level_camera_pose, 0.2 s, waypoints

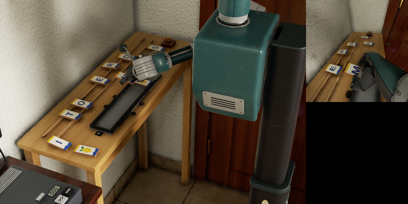R -119 1031 1621, -59 76 28, 44 1 90, 19, tips 17 23 107, 17 69 108, 6 44 67, -10 42 59, -21 41 54. Base. Camera 1082, -1 58 82, 100 2 0
R470758655441576528544501590019t500500500i500500500m500500500r500500500l500500500 B500500500

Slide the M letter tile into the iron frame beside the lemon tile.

R479758665442576528543500590015t499502498i500496498r500500499
